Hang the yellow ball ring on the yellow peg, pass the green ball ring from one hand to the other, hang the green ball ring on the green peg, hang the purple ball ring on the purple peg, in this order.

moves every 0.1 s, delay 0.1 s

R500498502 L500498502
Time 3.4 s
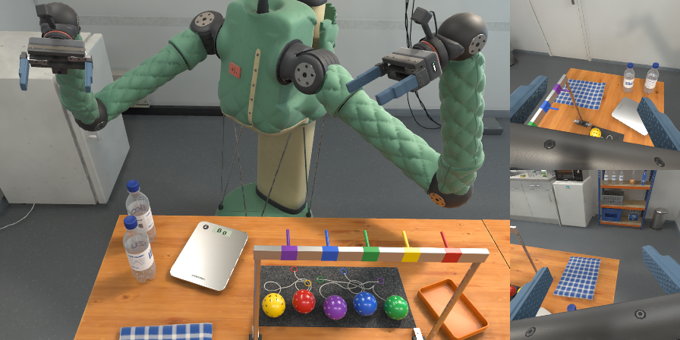C540 R396602437522529407406481471110e357690552 L551593417414538467478531592110e640687458

L499501502500499500500
L498506502501497499494
L496514501504494497500
L495522501506491496494
R500499502 L493530501507488495500
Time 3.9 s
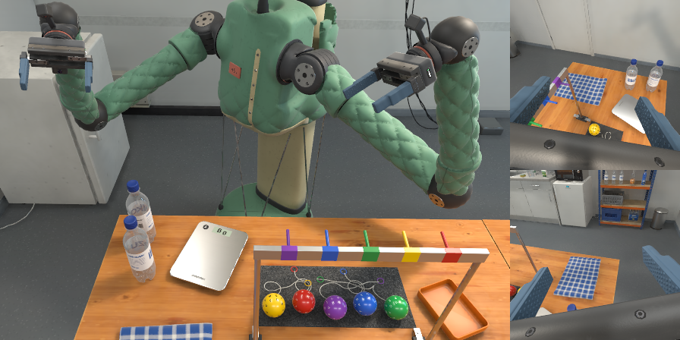C540 R396602437522530407406481471110e357690552 L550598417417542463473528592098e640688458

L492535500508485495495
L491538500508484494500
L491538501509485494494
L491538501509485494500
L492538500509484494495
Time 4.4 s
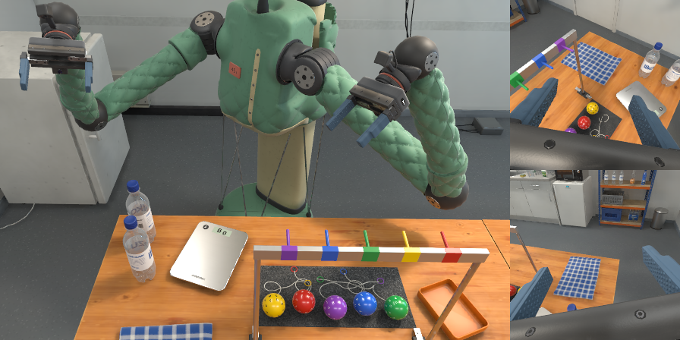C540 R396602437522530407406481471110e357690552 L545618416434556450451518585087e642694463

L492538500509484494500
L492538500509485493494
L492538500508485493500e510490506
L492538501508485494495e510488505
L492538501509485494500
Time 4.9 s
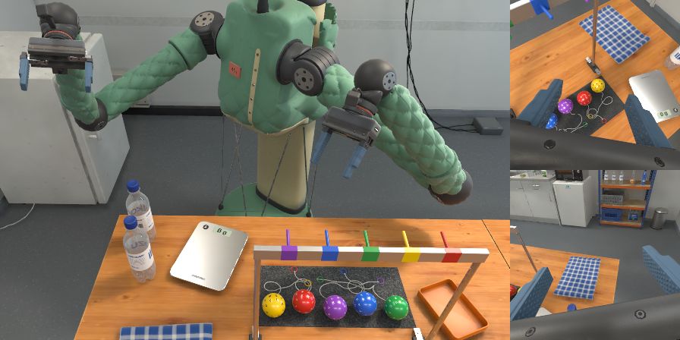C540 R396602437522530407406481471110e357690552 L541641415458571444429512569071e646693467

L492538500509484494494
L492537500508485495500
L493540500508485495500
L495542499506484497500
L498544499503484499500
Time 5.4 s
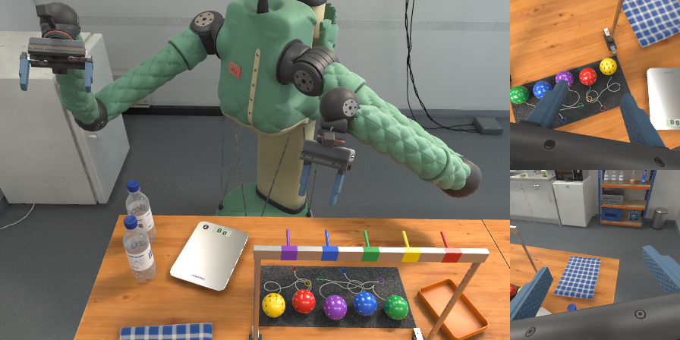C540 R396602437522530407406481471110e357690552 L536663414482583448413511548065e649686466

L501548498500484501500e504511510
L502549497497484503500
L503550496495483504500
L504551496495483504500
L503551496495484503500
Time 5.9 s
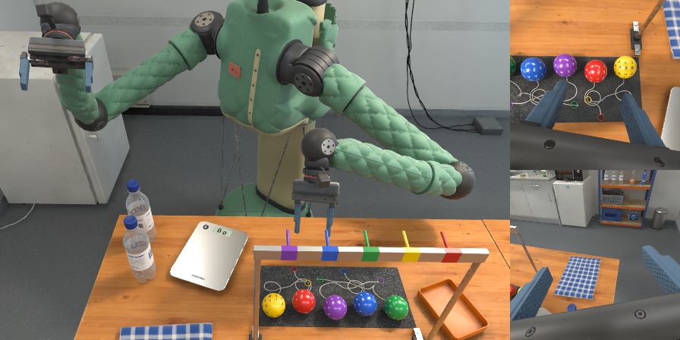C540 R396602437522530407406481471110e357690552 L537691412496581442402507517065e651694473

L503552496495483503500e502511510
L503546496495484504500e506492503
L503544497496486504500e504492500
L503533499497490502500
L502521499498493501500e498499496
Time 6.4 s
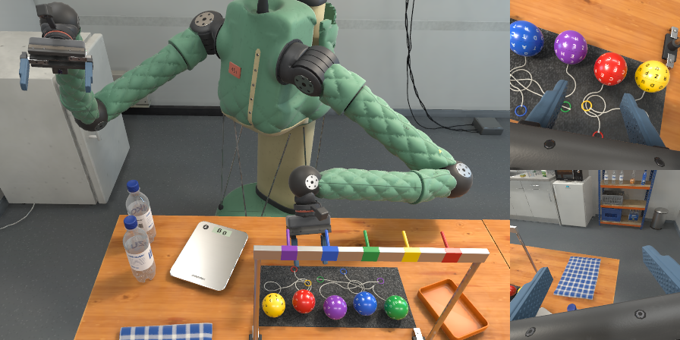C540 R396602437522530407406481471110e357690552 L539718409509576436401501488065e653698479

L501510500499496501500e499491493
L500503501e499492494
hold
hold
hold
hold
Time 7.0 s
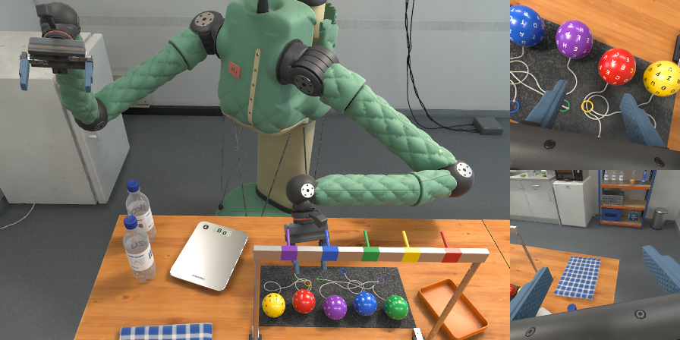C540 R396602437522530407406481471110e357690552 L539722408511575435401500483065e653697478

L500497502
L500496502
hold
L501498502
L501498502
hold
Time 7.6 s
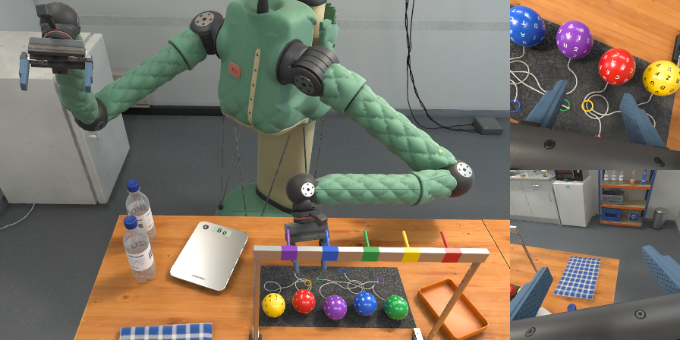C540 R396602437522530407406481471110e357690552 L539722409511575435401500483065e653697478

L500499501500500500462
L500502501
L500505501
L500510501
L501514501
L501517502
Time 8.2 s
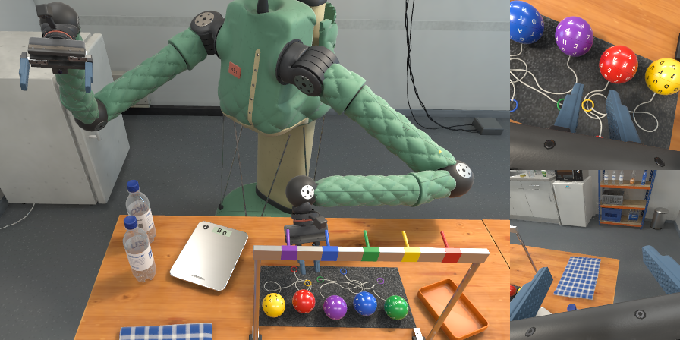C540 R396602437522530407406481471110e357690552 L539725409511576435401500483027e653698479

L501518502
L500517501
L500515501
L500511501e498503499
L500508501e498502498
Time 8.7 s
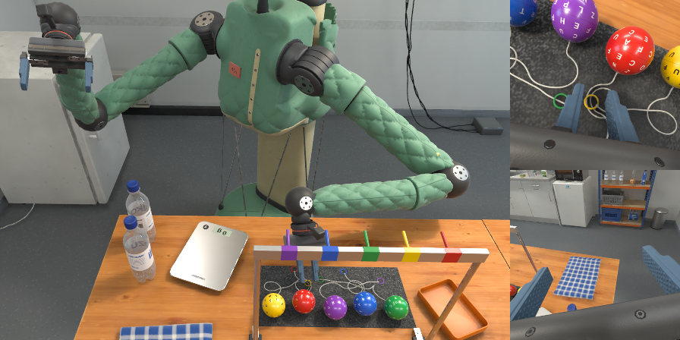C540 R396602437522530407406481471110e357690552 L539735409511575435401500483027e653702482

L501504501e498502499
L501501501e498502499
Le497502498
hold
hold
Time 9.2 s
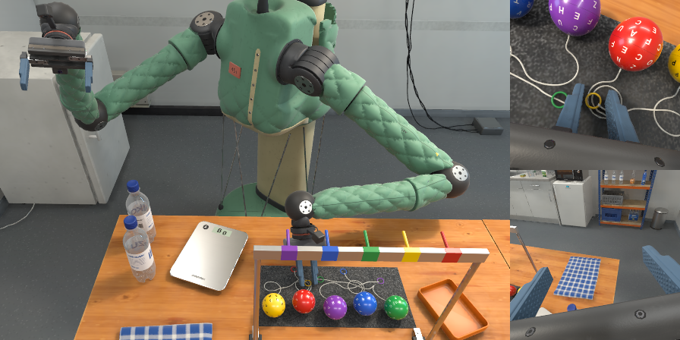C540 R396602437522530407406481471110e357690552 L539738409511576435401500483027e653702482

L500499501
L500500501
hold
hold
L500500501500500500496
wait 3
L501500501500500500496
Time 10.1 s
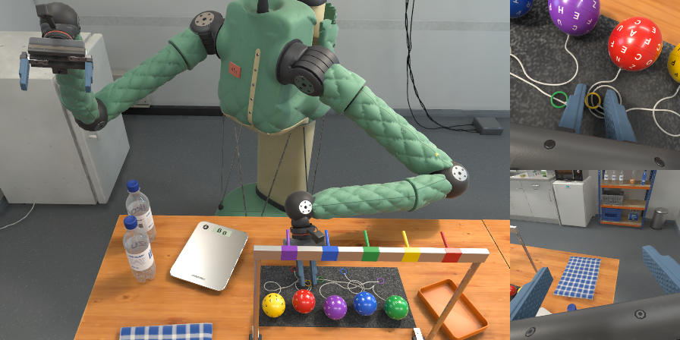C540 R396602437522530407406481471110e357690552 L539738409511575435401500483023e653702482

hold
L501500501500499500496
hold
hold
hold
L500495501
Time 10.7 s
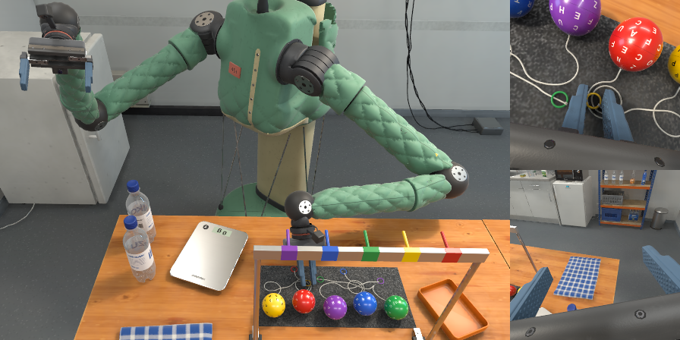C540 R396602437522530407406481471110e357690552 L539738409511575435402500483019e653703482

L500489501501501500500
L499480500501504500500
R500499502 L496472499500507499500e502483490
R504502502 L493463496500510499500e502477487
R510507500501499500497 L490456492500514498500e503475486
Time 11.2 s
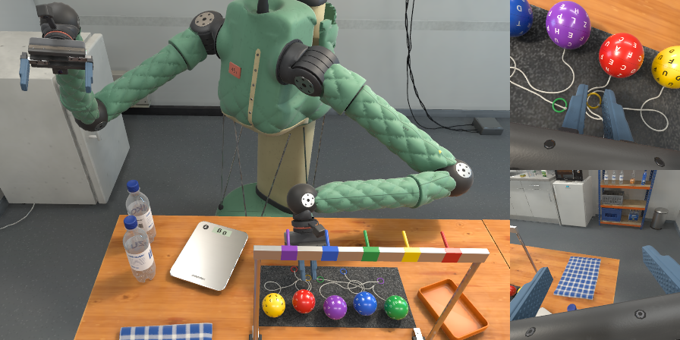C540 R397602437522530407406481472110e357690552 L538729408507576435400501490019e654699480

R519513498502499500500 L486453489500517498500e501474484
R527519497502498500494 L482452487499519498500e499472482
R535525497503497501500 L480451485498519498500e497470480
R540530496504497501500 L479449484497519498500e495468479
R540530495504498500500 L478450484496519498500e495466479
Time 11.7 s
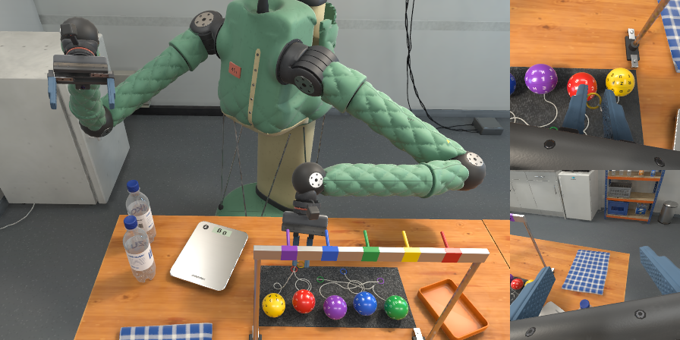C540 R411613435525534409407481467104e361695550 L529703400488575435403505523019e655685473

R539529496504498500495 L478451485495518498500e495465480
R540530496504497501500 L479451485495518498500e494466482
R541531496504497501500 L480449485494518498500e494464484
R541530495504497500500 L482449487493518497500e496467487
R539529496504497500495 L486452490492517497500e495473490
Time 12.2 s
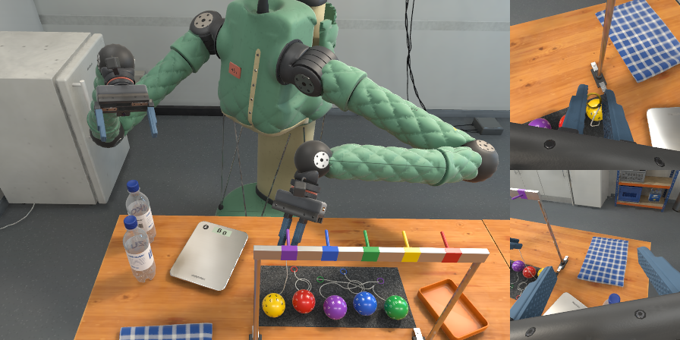C540 R433631431529541413409483462099e370703545 L517677391469570435417514554019e652667463

R541530496504497501500 L489453492491517497500e498480494
R541531495504497501497 L493456494491517496500
R542531495504497500500 L499459496490516496500
R541531495504498500497 L503463498489515496500
R541530496504498501500 L508468500489515495500
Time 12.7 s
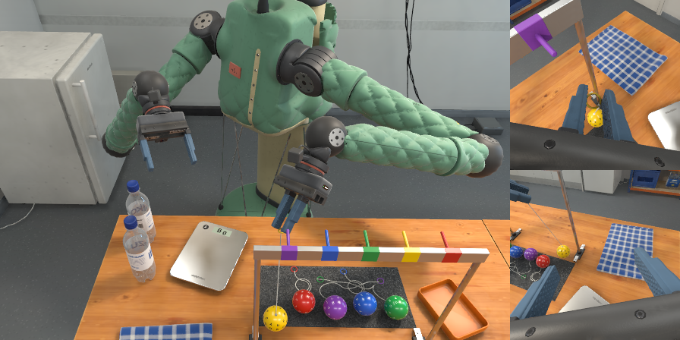C540 R456649427533548419411486456088e380711541 L514654387454562436439530573019e651661461

R540530496504497501500e524513490 L512470502489514494500
R539530495504497500500 L516477506489513494500
R541531495504497500495 L520481508488514494500
R541530496504497501500 L525486509488514493500e501535514
R540529496504497501497 L529489508488513492500e502534516
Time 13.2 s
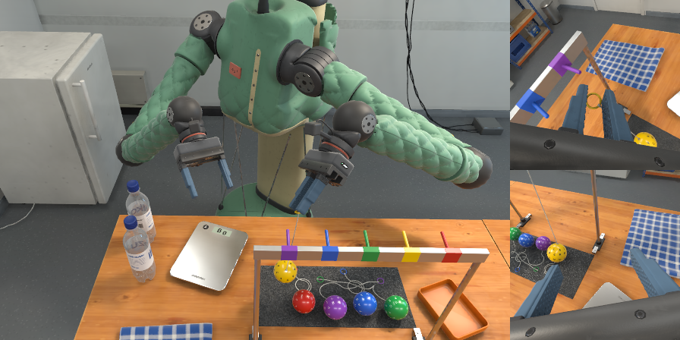C540 R478666424536554424414488451083e392717536 L523641388444554438464552577019e651675465

R540530495504497500500 L533493505488512491500e501535517
R542532495504498500497 L537496502488512491500e501536519
R542532495504498501500 L540498499488511491500
R543532495504497501500 L544499497488511490500
R540529495504497500500 L542499498488510489500
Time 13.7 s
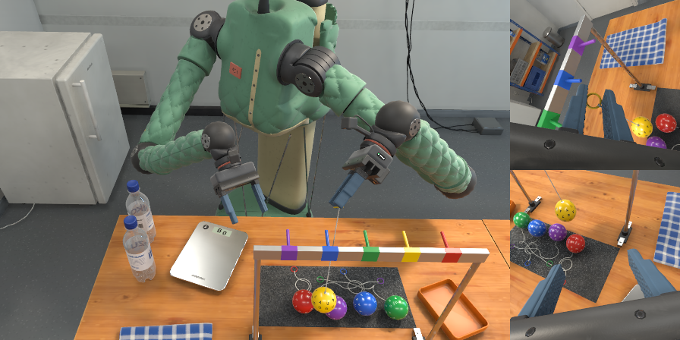C540 R501684420539561431416491446077e405723532 L543639389438550439492573568019e652695475

R539529496504497500495 L538499500488510488500
R540530495504497500500e515493488 L534499502488509488500
R541530495504497500500e514489486 L530499505488509488500
R539530495504498501500e520494488 L525499507488509487500
R539529496504498501495e516487485 L521500508489509487500
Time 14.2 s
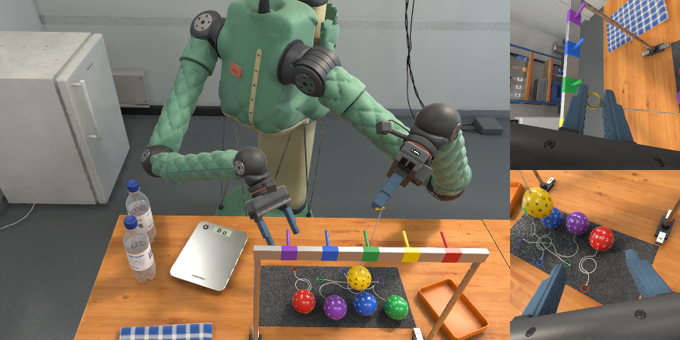C540 R523702417542566438420496441072e415722527 L562640389438550439521585549019e652705483

R539528495504497500500e517487485 L517500507490508487500
R539530495504497500497 L513499505490507486500
R536527496503498500500e526497489 L509498503491506487500
R530520497502498501500e515485486 L505499501493505489500
R521515498502498501500e510485488 L502499500495504492500
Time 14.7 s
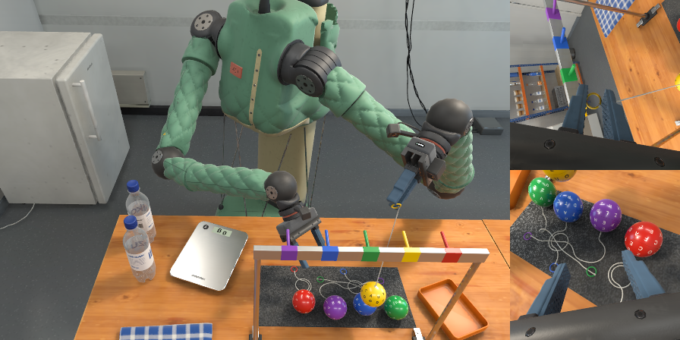C540 R544718413544571444422499437064e426719520 L570641391442553438547584529019e654707487

R513509500e511493493 L500498501496502495500
R506504501 L500498502498501498500
hold
hold
hold
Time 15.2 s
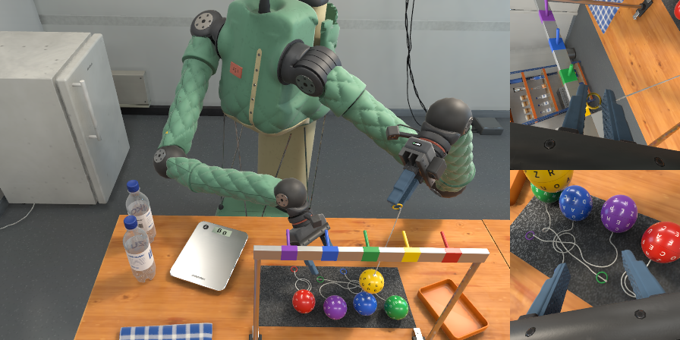C540 R549722413544572446423499436064e429715517 L570641391444554438553582523019e655705487

hold
hold
R500497502
hold
R499497502
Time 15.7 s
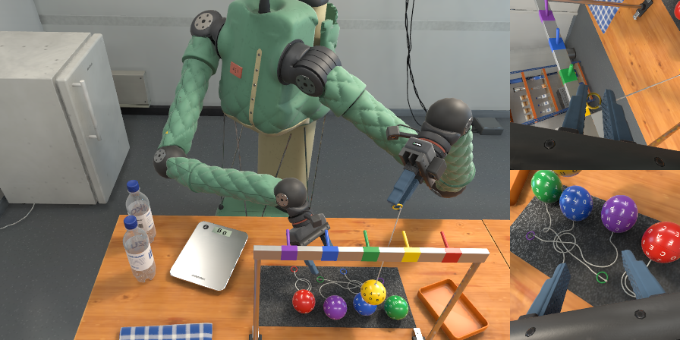C540 R549722413544572446423499436064e429715517 L570641391444554438553582523019e655705487

hold
hold
hold
hold
L500498499
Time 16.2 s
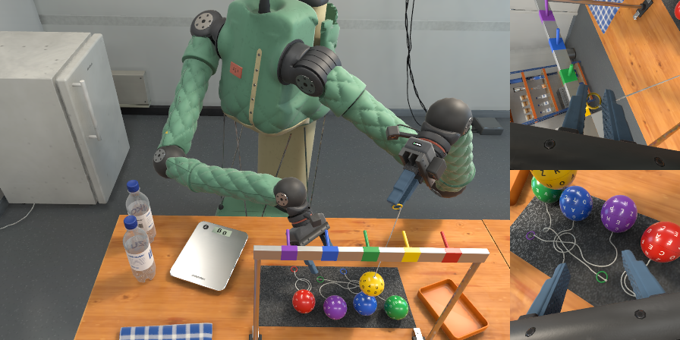C540 R549722413544572446423499436064e428715517 L570641391444554438553582523019e655705487

L500499496
L500501492
L500503487
L500503484
L500502485
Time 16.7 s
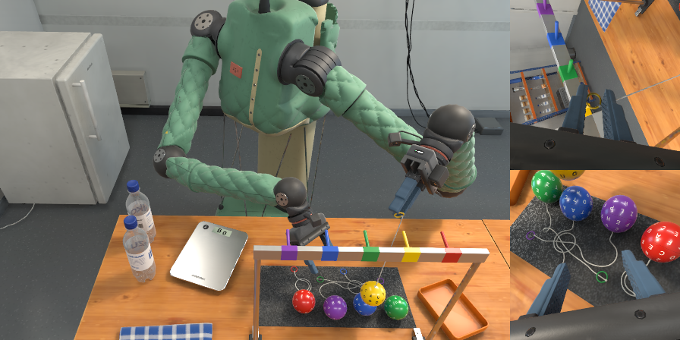C540 R549722413544572446423499436064e428715517 L570643386444554438553582523019e655704486

L499502484
L499501483
L500500483
L500501484
L500502486
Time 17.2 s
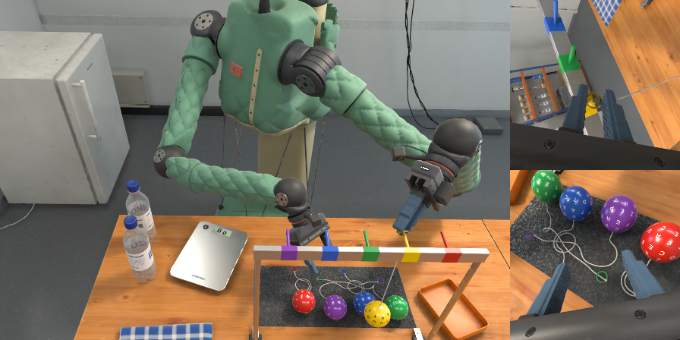C540 R549722413544572446423499436064e428715517 L570644375444554438553582523019e654701483

L500502488
L500501492
L500500496
hold
hold
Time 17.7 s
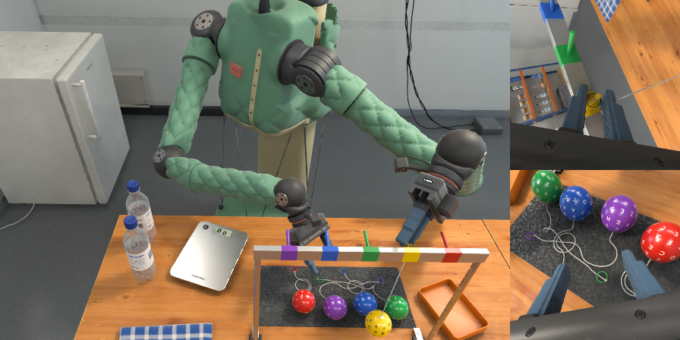C540 R549722413544572446423499436064e428715517 L570646370444554438553582523019e654699481

hold
hold
hold
hold
hold
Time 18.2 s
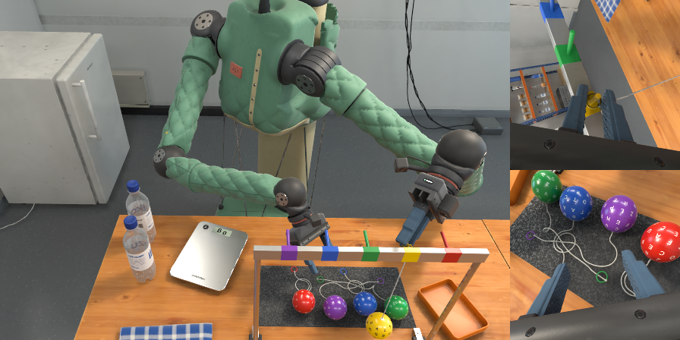C540 R549722413544572446423499436064e428715517 L570646370444554438553582523019e654699481

hold
hold
hold
hold
hold
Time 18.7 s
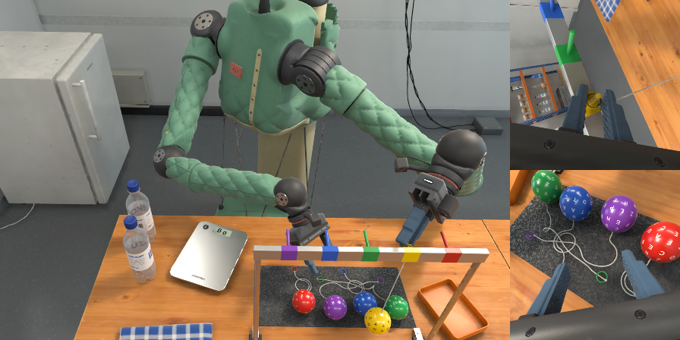C540 R549722413544572446423499436064e428715517 L570646370444554438553582523019e654699481

hold
hold
hold
hold
hold
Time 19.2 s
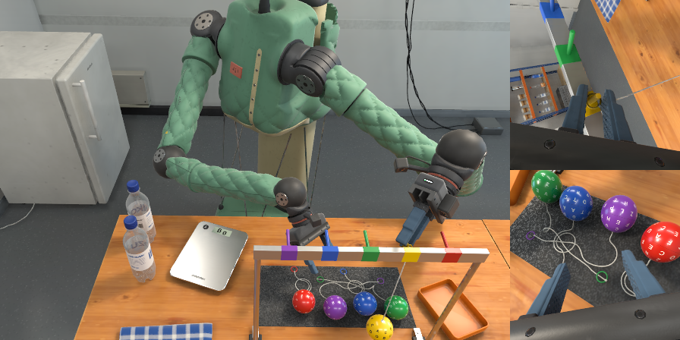C540 R549722413544572446423499436064e428715517 L570646370444554438553582523019e654699481

hold
hold
hold
hold
hold
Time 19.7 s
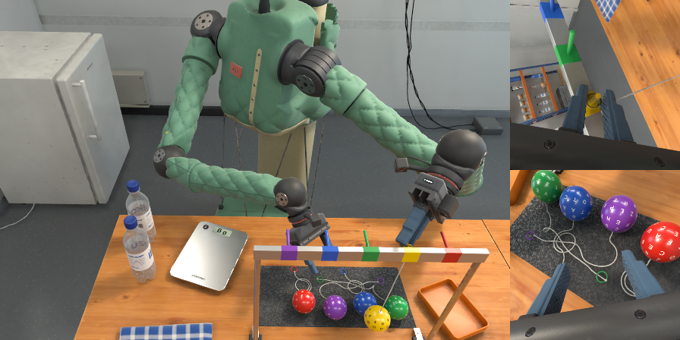C540 R549722413544572446423499436064e428715517 L570646370444554438553582523019e654699481

hold
hold
hold
hold
hold
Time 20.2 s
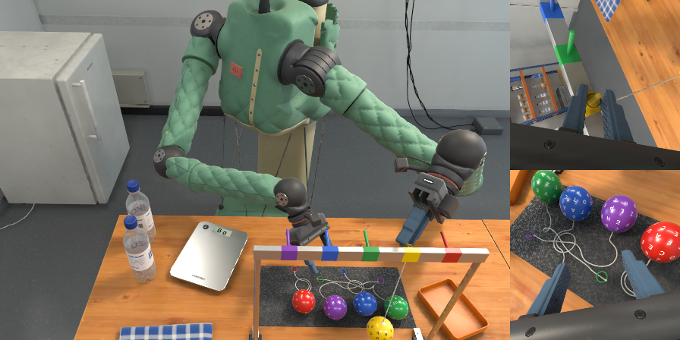C540 R549722413544572446423499436064e428715517 L570646370444554438553582523019e654699481

hold
hold
hold
hold
hold
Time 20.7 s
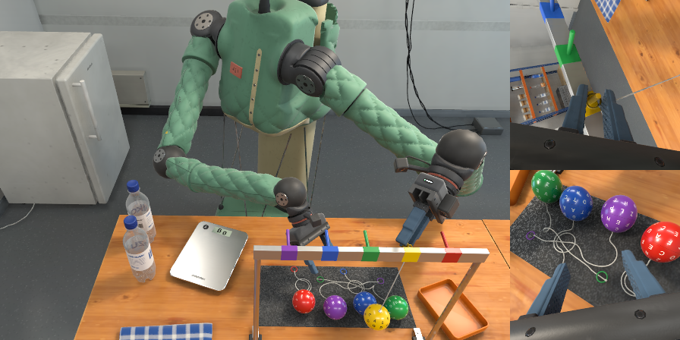C540 R549722413544572446423499436064e428715517 L570646370444554438553582523019e654699481

hold
hold
hold
hold
hold
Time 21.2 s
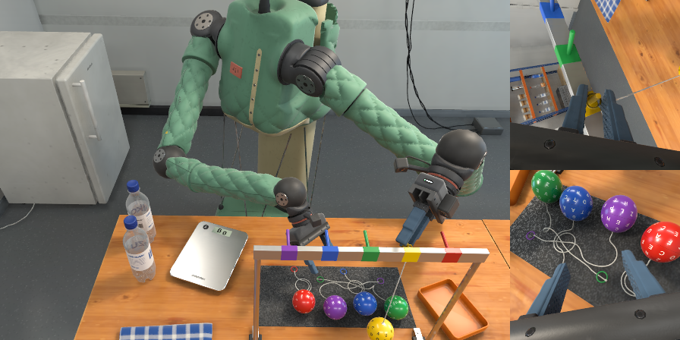C540 R549722413544572446423499436064e428715517 L570646370444554438553582523019e654699481

hold
hold
hold
hold
hold
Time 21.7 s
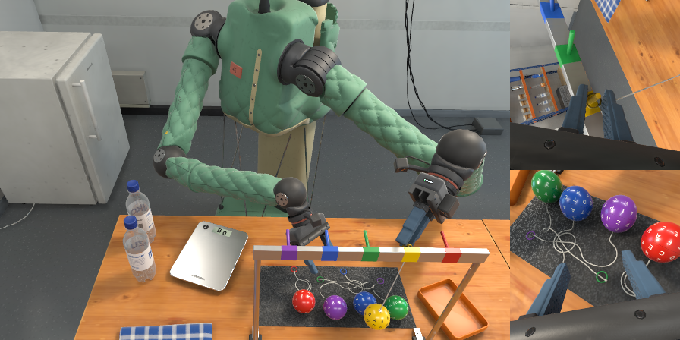C540 R549722413544572446423499436064e428715517 L570646370444554438553582523019e654699481

hold
hold
hold
hold
hold
